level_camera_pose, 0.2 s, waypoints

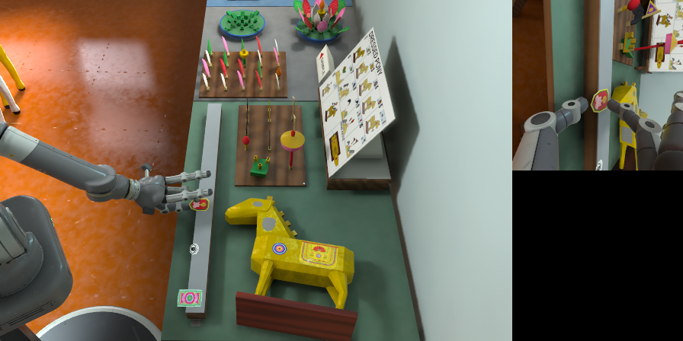R -218 1214 863, 78 60 19, 62 -79 -4, 33, tips 0 -29 176, 30 125 157, 0 27 179, -30 125 157. Base. Camera 1266, -1 78 63, 100 1 0
R446803466578560519562421496033t500500500i500500500m500500500r500500500 B500500500

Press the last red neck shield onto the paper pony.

Rm500501500
